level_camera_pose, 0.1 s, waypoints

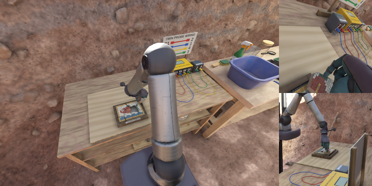R 7 691 552, -1 100 1, 62 0 79, 26, tips 15 18 124, 16 74 125, 7 45 63, -10 42 57, -22 41 52. Base. Camera 783, 0 75 66, 100 0 0
R502673388499600501562500579026t500500500i500500500m500500500r500500500l500500500 B500500500

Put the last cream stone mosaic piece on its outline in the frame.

R492673375500600500584500555011t501519496i501482496m500499501r500501499l500501499
